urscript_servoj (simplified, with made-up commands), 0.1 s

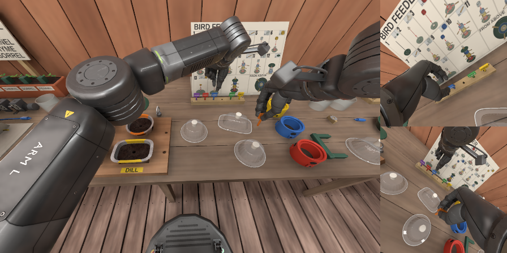R joints 136 66 -96 133 84 -84 66, 423 -230 138, 0 0 -100, 100 2 0, 1, tips 15 38 124, 24 53 126, 6 54 125, -10 42 56, -22 42 51. L joints 113 -14 -90 47 68 -78 62, 642 -143 93, -1 1 -100, -100 1 1, 19, tips 15 -29 124, 24 -63 125, 6 -65 125, -10 -40 66, -21 -39 59. Torso joints 163. Base. Camera 175 -7 396, 63 -3 -77, -4 -100 1
right: servoj([2.3659, 1.1487, -1.6670, 2.3184, 1.4650, -1.4715, 1.1586])
right: rq_move(254)
right: set_thumb([0.015, 0.038, 0.124])
right: set_index([0.024, 0.053, 0.126])
right: set_middle([0.006, 0.054, 0.125])
right: set_ring([-0.010, 0.042, 0.056])
right: set_little([-0.022, 0.042, 0.051])
left: servoj([1.9704, -0.2358, -1.5666, 0.8149, 1.1862, -1.3601, 1.0815])
left: rq_move(203)
left: set_thumb([0.015, -0.029, 0.124])
left: set_index([0.024, -0.063, 0.125])
left: set_middle([0.006, -0.065, 0.125])
left: set_ring([-0.010, -0.040, 0.066])
left: set_little([-0.021, -0.039, 0.059])
set_torso([0.163])
set_base([0.000, 0.000, 0.0000])

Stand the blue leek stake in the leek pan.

right: servoj([2.3654, 1.1492, -1.6672, 2.3177, 1.4650, -1.4707, 1.1577])
right: rq_move(255)
right: set_thumb([0.016, 0.048, 0.120])
right: set_index([0.022, 0.046, 0.123])
right: set_middle([0.006, 0.048, 0.123])
right: set_ring([-0.010, 0.042, 0.057])
right: set_little([-0.021, 0.042, 0.051])
left: servoj([1.9693, -0.2318, -1.5686, 0.8216, 1.1812, -1.3550, 1.0859])
left: rq_move(201)
left: set_index([0.024, -0.065, 0.125])
left: set_middle([0.006, -0.064, 0.125])
left: set_ring([-0.011, -0.040, 0.066])
left: set_little([-0.021, -0.039, 0.060])
set_base([0.000, 0.000, 0.0003])
